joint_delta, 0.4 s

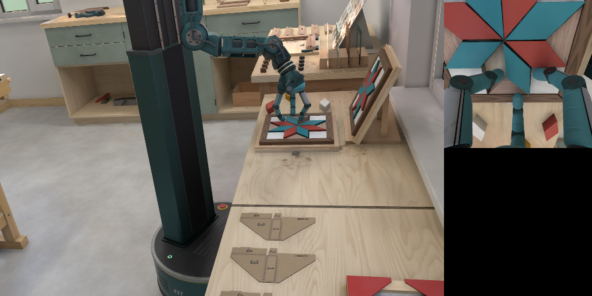R joints -37 -11 92 -34 -55 -122, 327 122 46, 0 -1 -100, -99 13 0, 48, tips 0 -34 152, 31 18 152, -24 14 151. Torso joints 798. Base. Camera 964 -1175 635, -53 73 -43, 83 55 -11

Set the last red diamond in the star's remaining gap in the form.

R500498514504491492506t500499500i500500501m493505502 B500500500
